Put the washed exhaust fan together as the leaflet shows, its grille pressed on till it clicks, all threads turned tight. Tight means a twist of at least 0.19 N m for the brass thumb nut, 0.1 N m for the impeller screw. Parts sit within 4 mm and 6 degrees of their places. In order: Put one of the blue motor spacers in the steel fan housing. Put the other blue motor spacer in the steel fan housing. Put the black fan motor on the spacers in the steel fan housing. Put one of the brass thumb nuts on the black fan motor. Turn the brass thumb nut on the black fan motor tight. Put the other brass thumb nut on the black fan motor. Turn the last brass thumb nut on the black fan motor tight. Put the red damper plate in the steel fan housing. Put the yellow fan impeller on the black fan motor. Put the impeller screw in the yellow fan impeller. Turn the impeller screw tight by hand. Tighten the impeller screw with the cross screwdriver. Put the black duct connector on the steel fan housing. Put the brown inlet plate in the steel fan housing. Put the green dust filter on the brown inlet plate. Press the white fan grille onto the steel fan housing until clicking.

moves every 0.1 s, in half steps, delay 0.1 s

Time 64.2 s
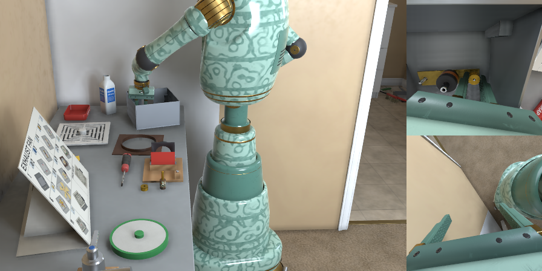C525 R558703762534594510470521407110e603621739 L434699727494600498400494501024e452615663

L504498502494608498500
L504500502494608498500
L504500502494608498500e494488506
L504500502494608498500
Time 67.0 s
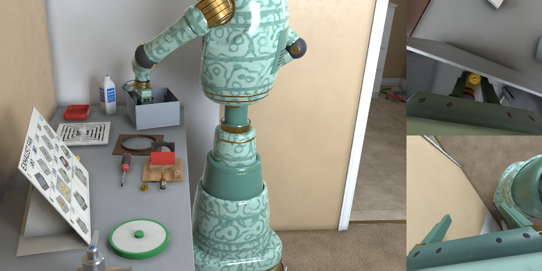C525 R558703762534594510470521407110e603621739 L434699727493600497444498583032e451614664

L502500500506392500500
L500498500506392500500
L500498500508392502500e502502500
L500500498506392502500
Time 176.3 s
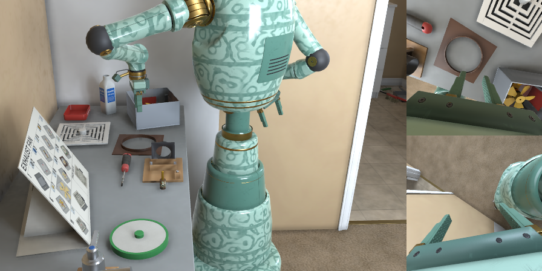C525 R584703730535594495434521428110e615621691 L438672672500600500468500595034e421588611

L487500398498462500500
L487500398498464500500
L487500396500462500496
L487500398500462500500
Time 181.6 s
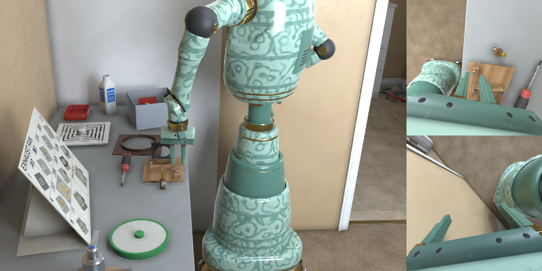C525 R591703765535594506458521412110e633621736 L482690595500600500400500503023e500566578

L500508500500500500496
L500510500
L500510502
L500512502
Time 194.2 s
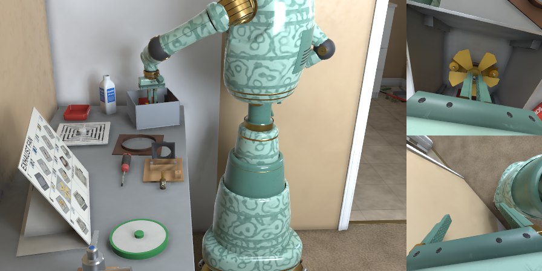C525 R591703765535594506458521412110e633621736 L447688732500600500401500488010e463607667

L500498500500608502500
L500498500500610502500e496494502
L500498500500608502500
L500498500500608502500
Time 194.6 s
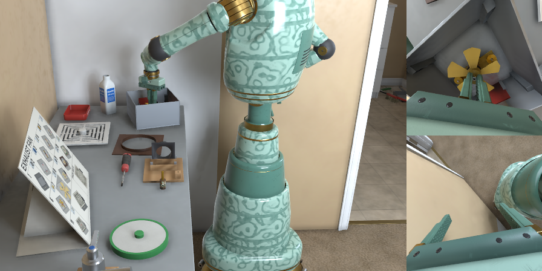C525 R591703765535594506458521412110e633621736 L447689732500600500417500556010e463607667

L500498500500608500500
L500498500500608502500
L500498500500608502500
L500498500500608502500
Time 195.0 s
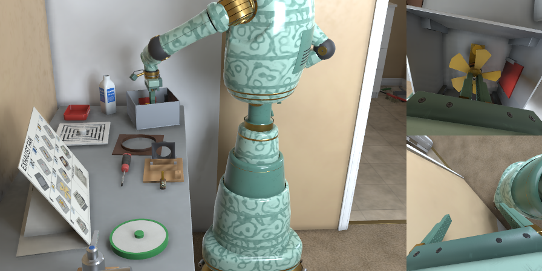C525 R591703765535594506458521412110e633621736 L446689732500600500482500598010e463607667

L500498500500608502500
L500498500500610502500
L500498500500608500500e496494500
L502498500500608500500
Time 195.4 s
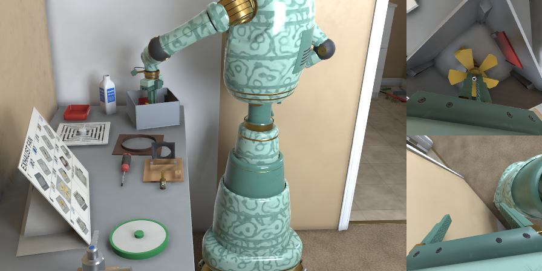C525 R591703765535594506458521412110e633621736 L447689732499600500559500581010e463607666

L500498500500600502508
L500498500500566502500
hold
hold
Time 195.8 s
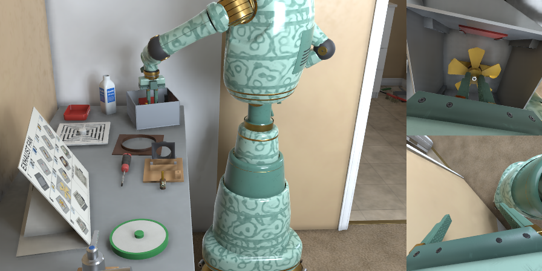C525 R591703765535594506458521412110e633621736 L446688732500600500596500526018e463607666

L500500500500492500500
L500500500500456498500
L502500500500414498500
L502500500500394500500
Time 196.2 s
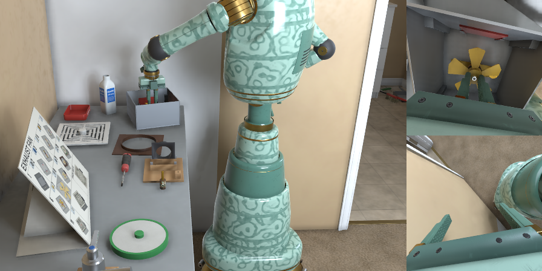C525 R591703765535594506458521412110e633621736 L446688732500600500589500545018e463607667

L500500500500392500500
L500498498500392498500e498496500
L500498498500390498500
L500500500500390500500
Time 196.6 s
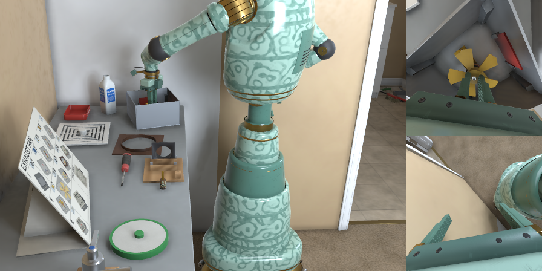C525 R591703765535594506458521412110e633621736 L447688732500600500539500592018e463607666

L500500500500392500500
L502500500500394498500
L500500500500390498500e498496502
L500500500500390498500
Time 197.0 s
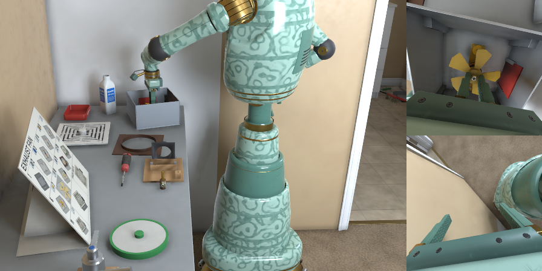C525 R591703765535594506458521412110e633621736 L447688732500600500461500592018e463607666

L500498500500392498500
L500498500500392498500
L500498500500392500500
L502500500498390500500
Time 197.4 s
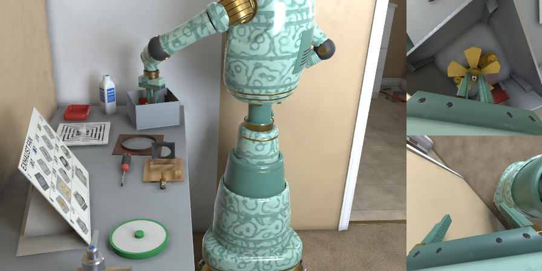C525 R591703765535594506458521412110e633621736 L446688732500600500406500535018e463607666

L502500498500392498500
L500500500500392498500e498496500
L500500500500392498500
L500498500500392498500
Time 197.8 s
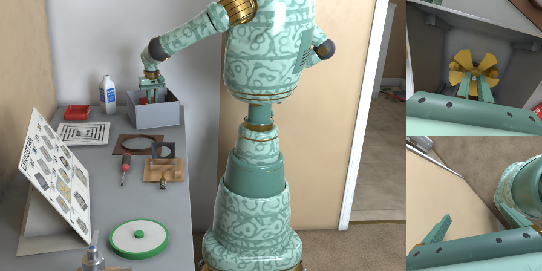C525 R591703765535594506458521412110e633621736 L447688732500600500410500456018e463607667

L500498500500392498500
L500500500500392500500
L502500500500390500500
L502500500500390498500e498494500
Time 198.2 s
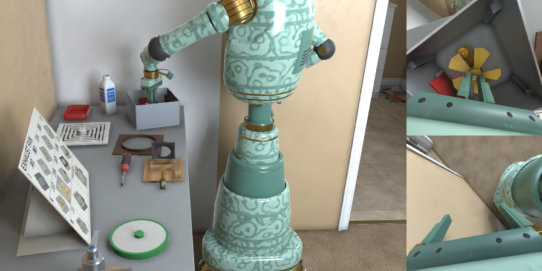C525 R591703765535594506458521412110e633621736 L447688732500600500469500405018e463607667

L500500500500392498500
L500498500500392500500
L500498500500398500500
L500498500500436500500
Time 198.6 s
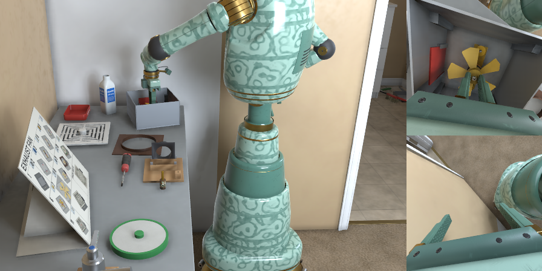C525 R591703765535594506458521412110e633621736 L447688732500600500547500412018e463607667

L500500500500478500500
hold
L500500500500500500491
hold
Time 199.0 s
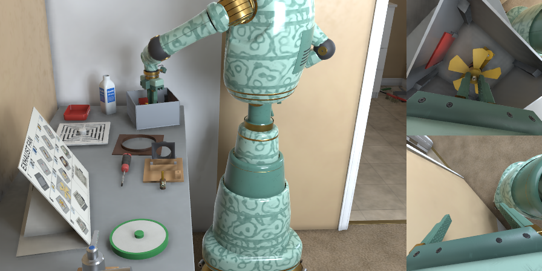C525 R591703765535594506458521412110e633621736 L447688732500600500570500429018e463607667

hold
hold
L500498500500500500497
L500498500500500500506
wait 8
L500498498500546500500
L500498498500590500500
